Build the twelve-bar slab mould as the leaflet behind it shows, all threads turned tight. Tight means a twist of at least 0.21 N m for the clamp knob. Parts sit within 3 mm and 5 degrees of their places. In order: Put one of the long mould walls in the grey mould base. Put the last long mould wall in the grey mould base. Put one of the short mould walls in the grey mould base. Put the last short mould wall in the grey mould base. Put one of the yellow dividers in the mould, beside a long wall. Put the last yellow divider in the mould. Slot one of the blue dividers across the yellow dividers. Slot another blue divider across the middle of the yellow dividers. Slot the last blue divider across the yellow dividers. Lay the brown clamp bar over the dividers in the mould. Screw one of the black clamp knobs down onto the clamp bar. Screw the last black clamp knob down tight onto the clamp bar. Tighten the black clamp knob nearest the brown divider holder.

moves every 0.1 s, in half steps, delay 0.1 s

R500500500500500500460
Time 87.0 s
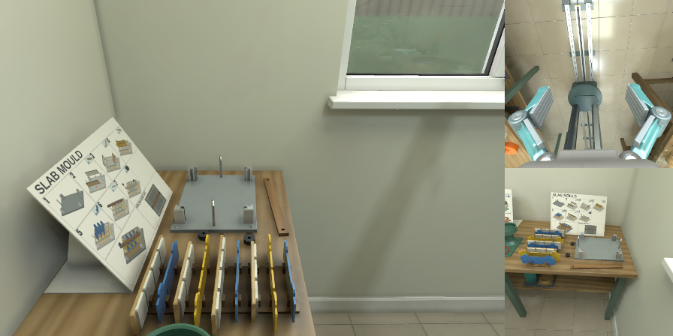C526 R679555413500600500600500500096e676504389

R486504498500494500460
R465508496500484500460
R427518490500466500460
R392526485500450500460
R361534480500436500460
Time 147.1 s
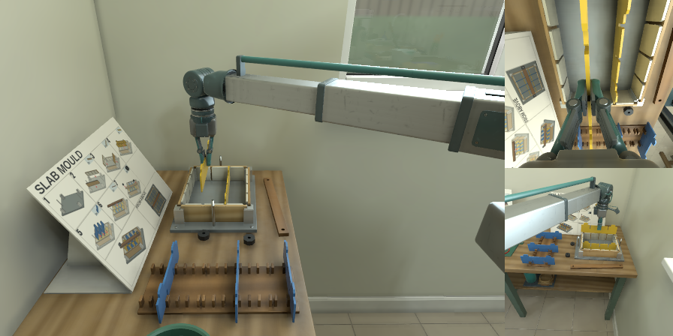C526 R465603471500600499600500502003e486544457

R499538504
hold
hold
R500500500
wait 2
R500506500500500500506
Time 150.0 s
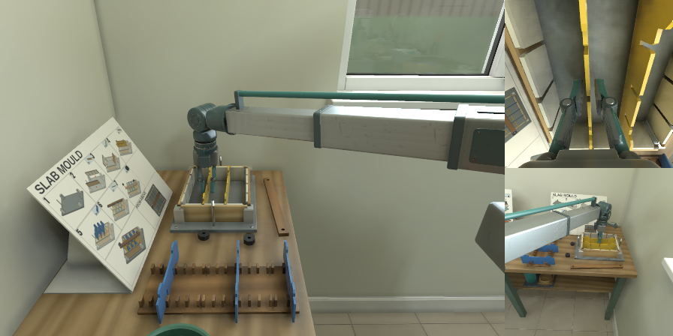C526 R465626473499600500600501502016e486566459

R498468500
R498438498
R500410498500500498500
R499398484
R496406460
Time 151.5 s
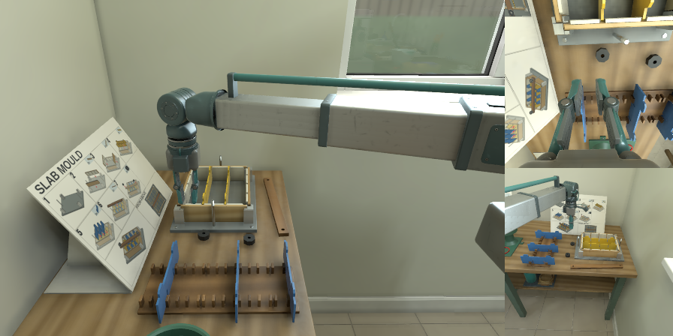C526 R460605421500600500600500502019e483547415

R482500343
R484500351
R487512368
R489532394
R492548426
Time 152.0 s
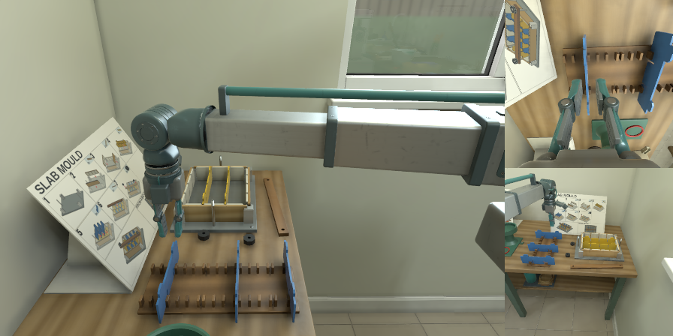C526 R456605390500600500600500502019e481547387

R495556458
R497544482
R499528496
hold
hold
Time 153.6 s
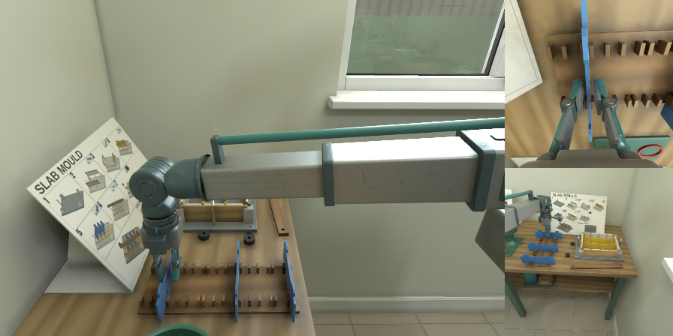C526 R455627383500600500600500502015e480567379

hold
R500496500
R500478500
R500454500
R500420500
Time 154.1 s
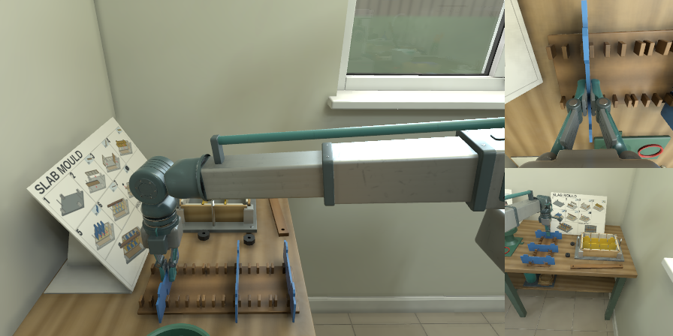C526 R455626383500600500600500502003e480566379

R500396500
R501382504500496500500
R504384513500490500500
R511406541500476498500
R518434574500458498500
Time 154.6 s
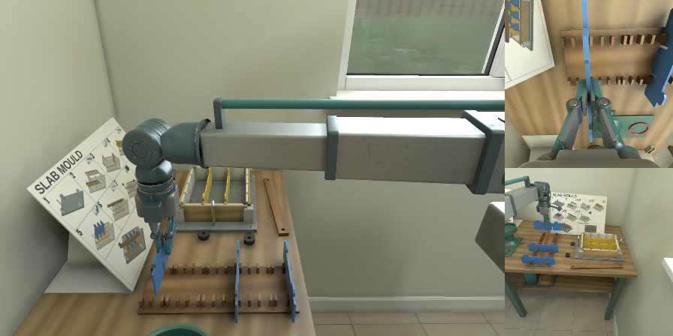C526 R455606383500600500600500504003e480548379

R526466607500438500500
R531484631500422500500
R536496644500414500500
R537500652500410500500
R535502654500408500500
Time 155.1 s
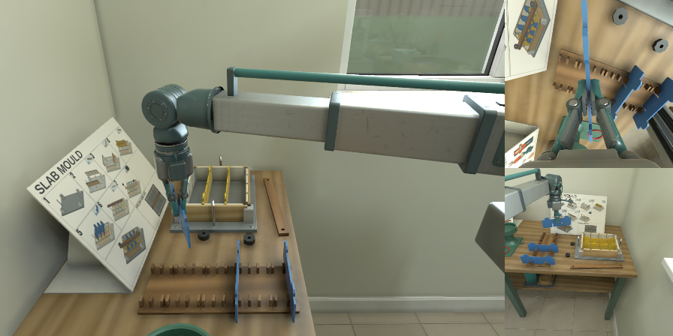C526 R461598404500600499589500545003e484541398

R537502654502408500500
R537500654502408500500
R537500652502408500500
R534500644500412500500
R531506631500420500500
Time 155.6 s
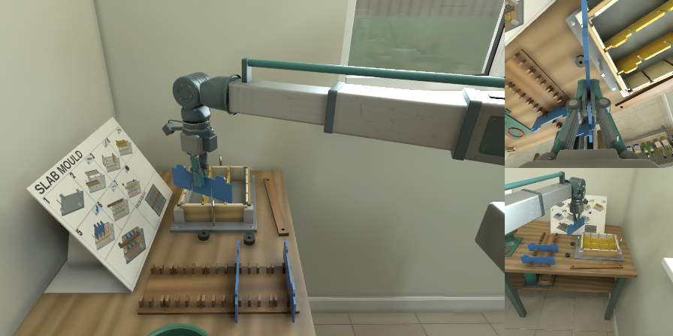C526 R467598433500600500549500587003e490541426

R525528605500436500500
R519550578500452502500
R512562547500470500500
R506556521
R503538506
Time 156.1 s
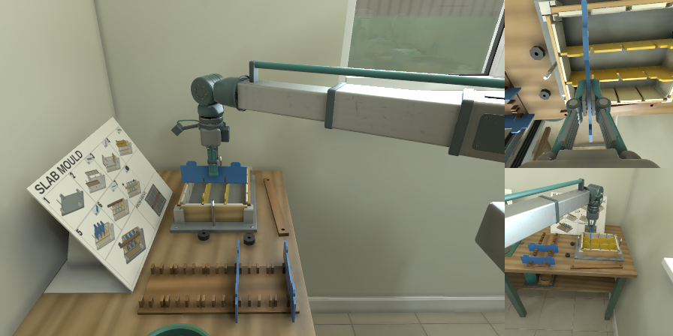C526 R473604458500600499500501600003e494547445

hold
hold
hold
R498506498502502502506
R496514499
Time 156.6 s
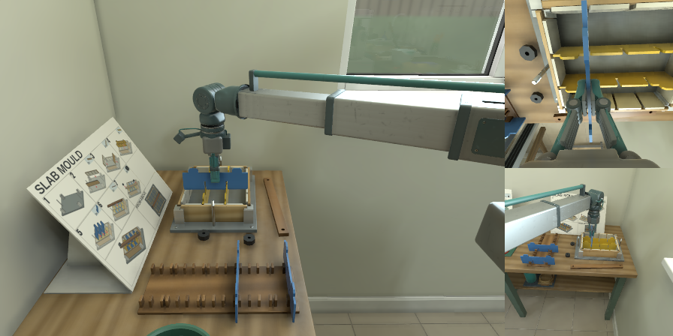C526 R473609459500600499498501600003e494551446

R498520500
R498520500
R500520500
R500522500
R500534500
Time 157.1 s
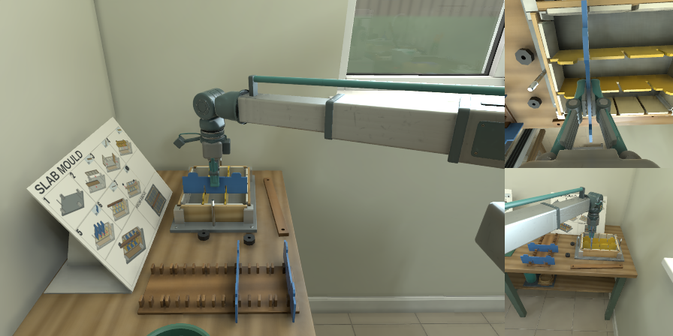C526 R473613458500600500499500600003e494554445

R500546500
R500556500
R500558500
R500550500
R500536500
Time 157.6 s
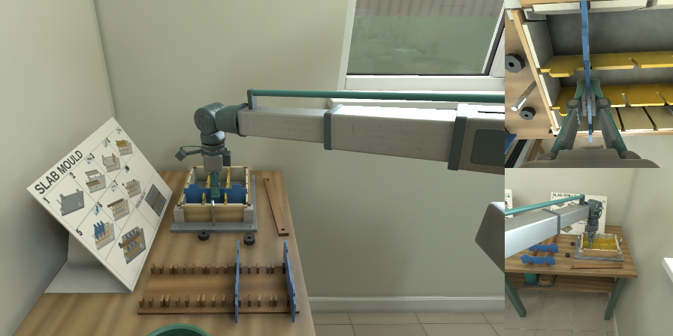C526 R473623458500600500498500600003e494562445

hold
hold
R500502500
hold
hold
R500502500500500500510
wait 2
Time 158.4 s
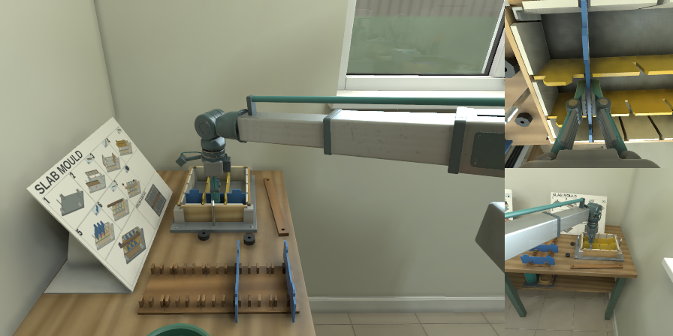C526 R473626458500600501499499600003e494566445

hold
hold
hold
R500488500
R500468500
R500438500
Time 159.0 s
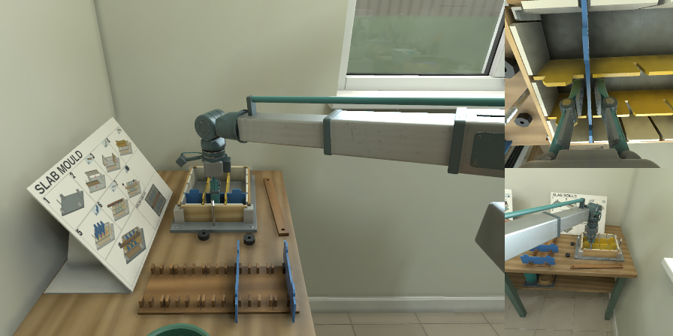C526 R473627458500600501499499600016e494566445

R500410498
R504398485498510500500
R510404460498524498500
R519430428498542498503
R526460397500560500500
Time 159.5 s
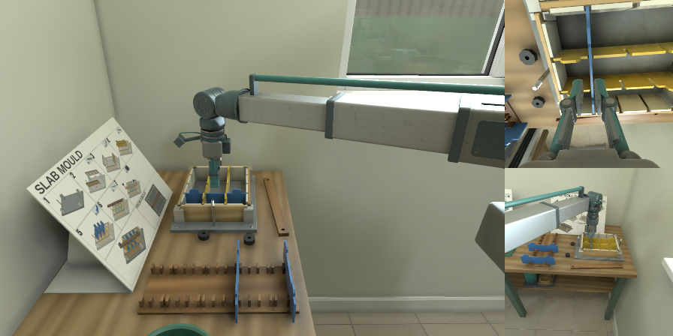C526 R473610456500600500503500600016e495551444

R534484373500576500500
R537496356500586500500
R540500348500592500500
R541500343500594500500
R541500341500596500500
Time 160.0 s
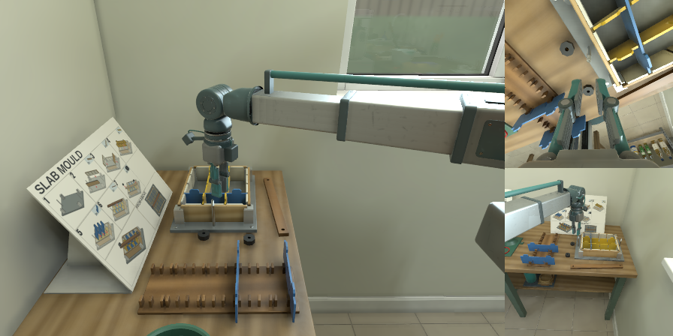C526 R480605431500600500553500585019e503547420

R543500341498596500500
R540500346498594500500
R539500354498590500500
R534512371500578498500
R528532396500564498500
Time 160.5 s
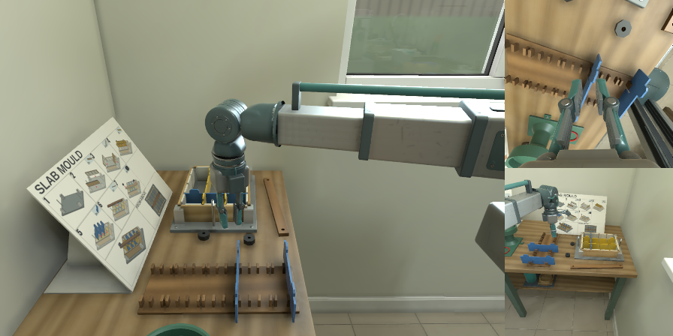C526 R489604398500600500594500533019e513547391

R519548428498546500500
R510554460498526500500
R503546483
R501528496
hold
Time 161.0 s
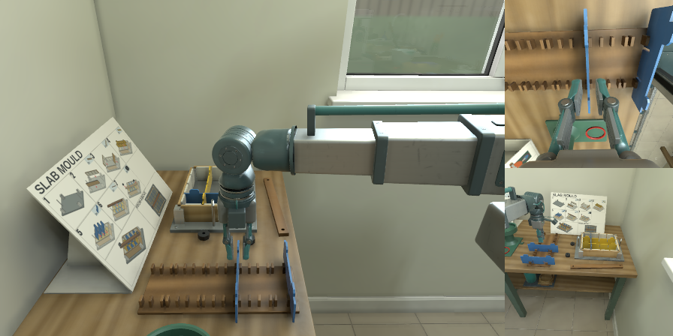C526 R493612384500600500600500503019e517554378

hold
R500500500
hold
R500504500
R498518500
R498534500
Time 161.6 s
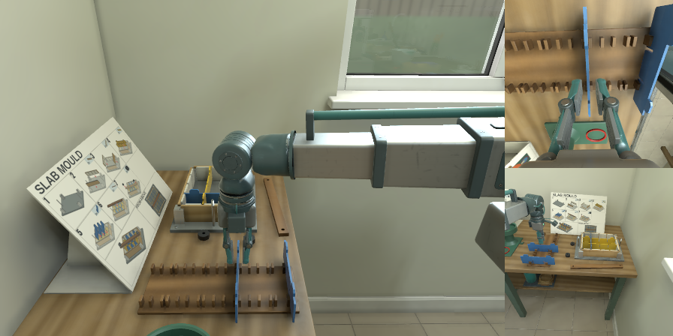C526 R493614383500600500600500502019e517555378

R498550500500502500500
R498558498
R498554498
R498544500500500500481
R500526500
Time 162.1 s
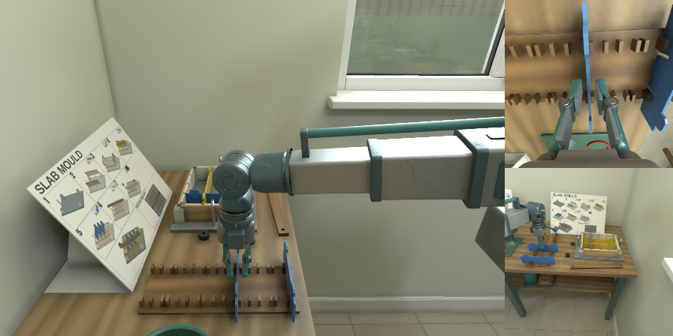C526 R492625383500600500600500502019e516563378

hold
hold
R500500500
hold
R500496500
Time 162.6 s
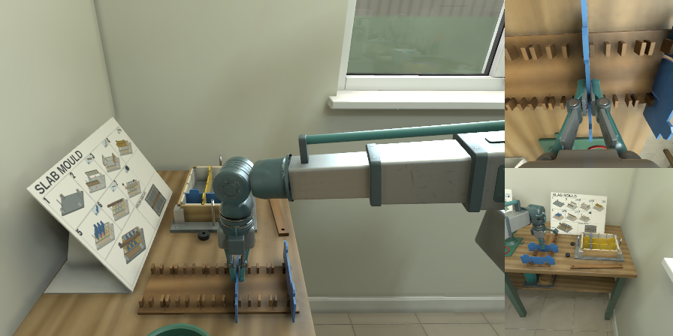C526 R492627383500600500600500502003e516566378

R500478500
R500454500
R500420500
R500394502
R499380506500498500500
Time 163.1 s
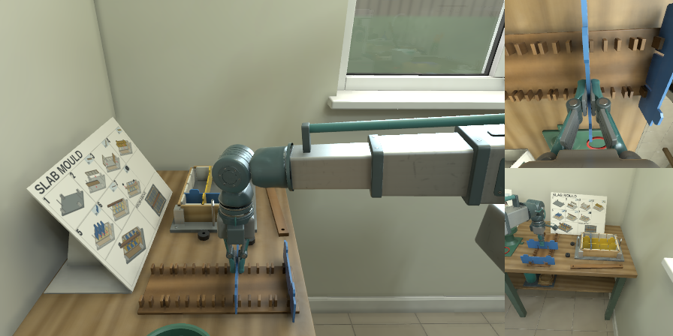C526 R492619383500600500600500502003e516561378

R496384515500492500500
R491408542500478500500
R484436574500464500500
R477466609500446500500
R471486632500434500500
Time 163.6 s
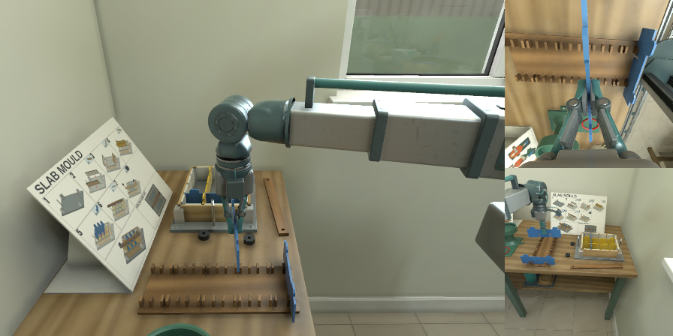C526 R491600389500600500599500512003e515542383

R469496647502426500500
R468500653502424500500
R467500655502422500500
R467502655500420500500
R467502655500420500500
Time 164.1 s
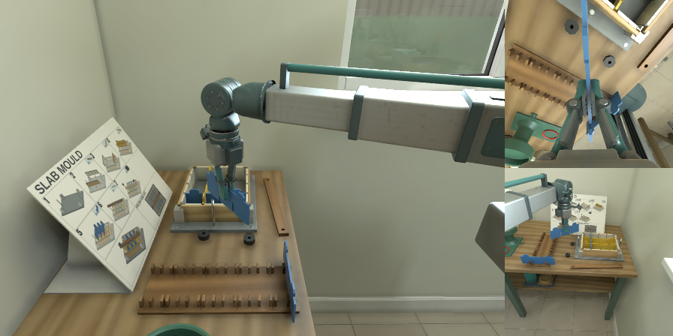C526 R484598422500600500578500563003e508541409

R469502655500420500500
R469500655500422502500
R468500653500422502500
R469500647502426502500
R473506632502432500500
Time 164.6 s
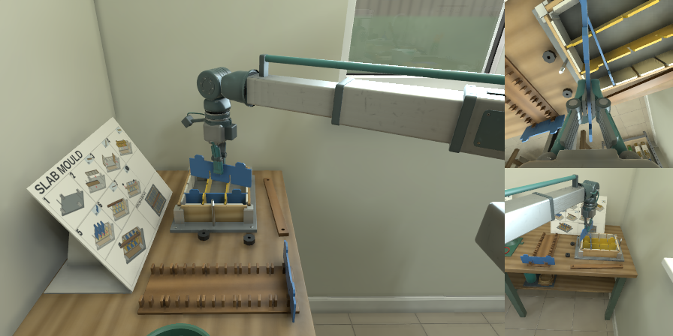C526 R477598454500600499532501595003e499541439

R479526607502444500500
R485550580500458500500
R489562546500474500500
R496558523
R499538506
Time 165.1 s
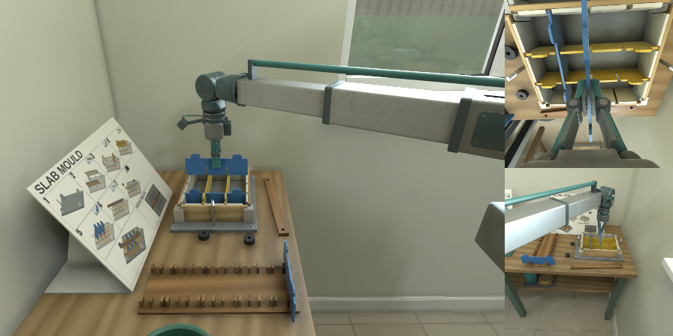C526 R473606473500600499498501600003e493547458

hold
hold
hold
R498506500500502500506
R498514500
R498520500502502502500
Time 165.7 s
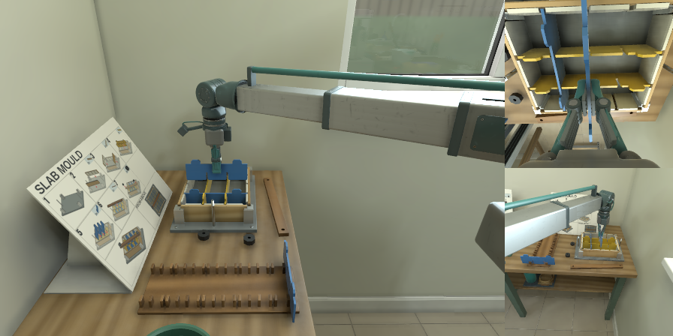C526 R473609473500600500498500600003e493551459

R500520500
R500520500
R500522500500500500500
R500534500
R500546500
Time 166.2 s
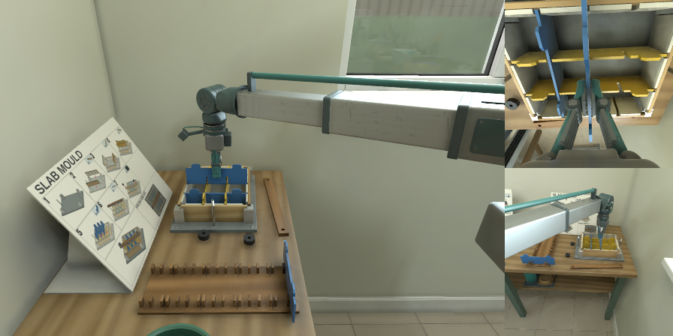C526 R473613473500600501499499600003e493555459

R500556500
R500558500
R500550500
R500534500
R500518500
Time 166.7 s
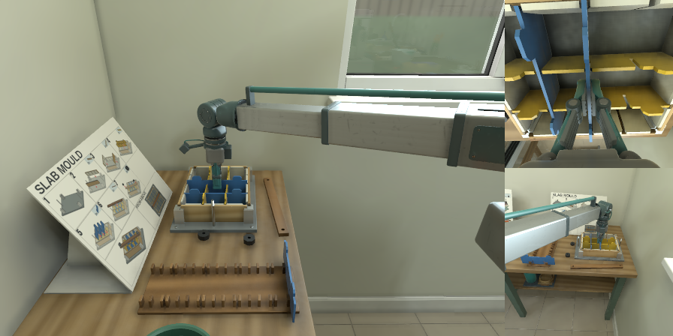C526 R473624473500600500499500600003e493564459

hold
hold
hold
R500502500500500500510
hold
hold
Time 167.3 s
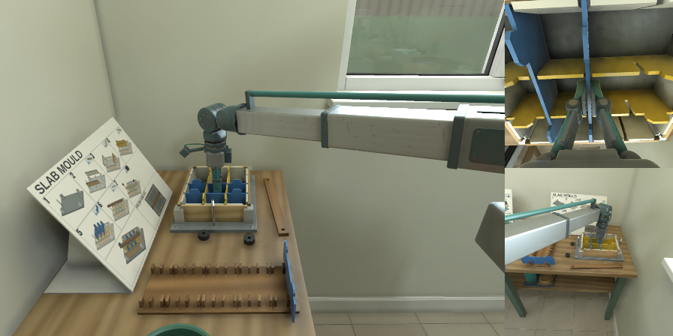C526 R473626473500600500499500600004e493566459

hold
R500486500
R500464500
R502432500
R502404498500502500500
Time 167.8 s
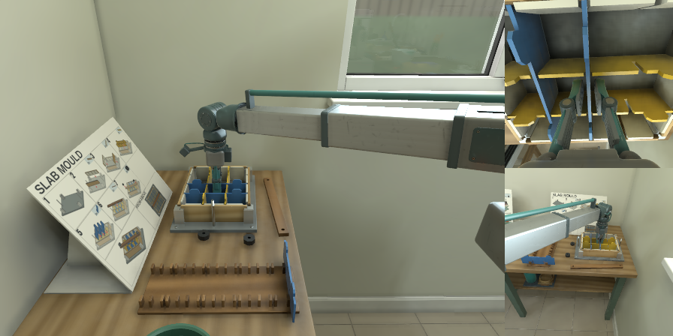C526 R473625473500600500499500600016e493565459

R509394482498510500503
R523408454498522500500
R542436420498540498500
R559466389500554498500
R571486367500566498500
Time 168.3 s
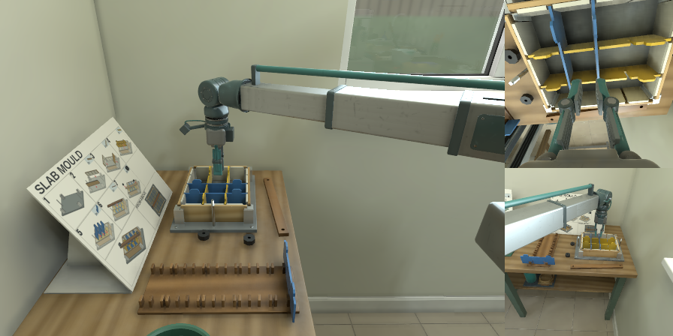C526 R475607469500600500506500600019e497548453

R577498354500572500500
R581500349500576500500
R580500347500578500500
R582500347500580500500
R582500345500580500500
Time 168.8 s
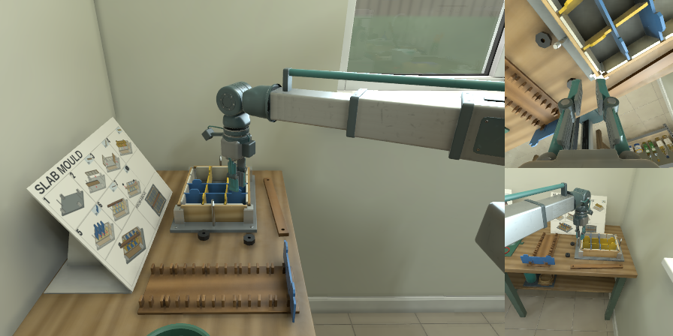C526 R492604438500600500556500583019e513547426

R582500345500578500500
R582500347498578500500
R581500349498576500500
R578500356498574500500
R568510369498566498500
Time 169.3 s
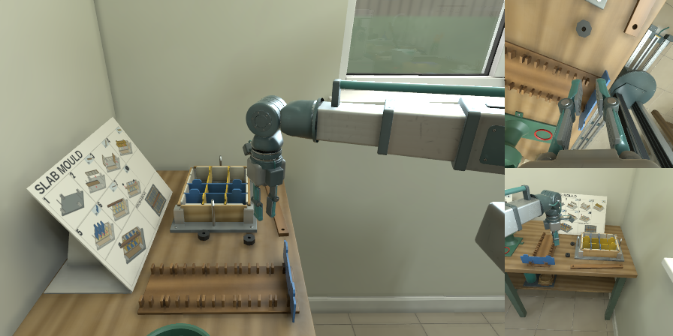C526 R509605406500600500592500540019e532547396

R557528391498556498500
R540546425498540498500
R523556458500524500500
R509548482
R501530494
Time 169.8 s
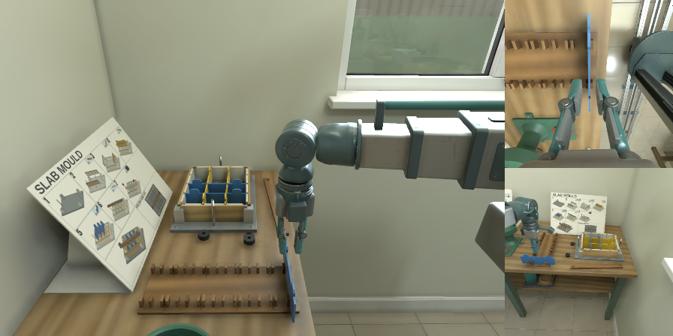C526 R520611385500600500600500503019e544551378

hold
hold
hold
R500518500
R498536500
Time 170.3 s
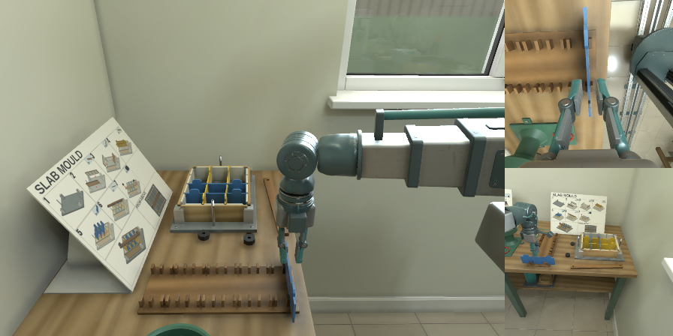C526 R520614384500600500600500502019e544555377

R498554500
R498560500498500500500
R500554500
R500542500500500500481
R500526500500500500500
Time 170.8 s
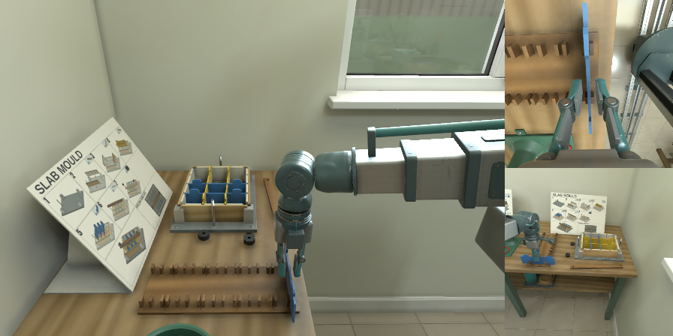C526 R520624384500600499600500502019e544563378

hold
hold
hold
hold
R500496500
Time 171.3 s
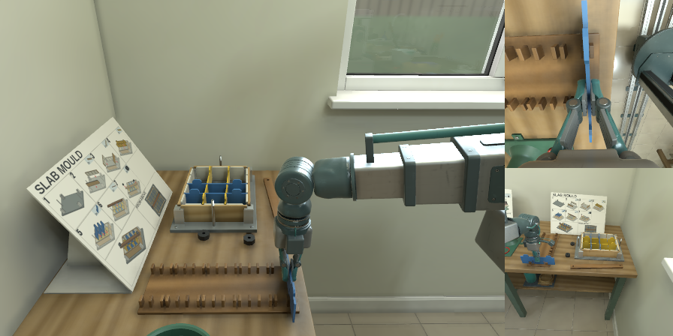C526 R520627384500600499600500502003e544565378

R500476500
R500450500
R500414500
R500388502
R495376509500496500500
